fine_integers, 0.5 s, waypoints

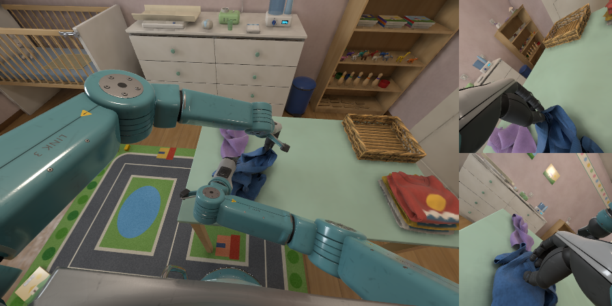R 456 39 837, 36 -9 -93, 89 -25 37, 22, tips 16 28 124, 21 66 125, 4 64 125. L 552 -98 895, 0 0 -100, -88 48 0, 0, tips 15 -39 125, 22 -53 126, 5 -50 125. Base. Camera 136 6 1376, 61 5 -79, 9 -100 0
45639,3882,83733,22443,17084,3408,2196,1552,2776,12426,2102,6573,12505,388,6371,12524,55168,-9763,89474,-15999,26988,7,0,1483,-3947,12521,2220,-5297,12587,452,-5045,12549,0,0,0

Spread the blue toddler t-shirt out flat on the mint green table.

45617,3866,83716,22441,17082,3405,698,1465,3523,12428,2101,5814,12511,388,5417,12534,55167,-9762,89480,-16001,26987,8,0,1751,-6076,11681,2006,-3957,12021,485,-4325,12186,0,-4,0
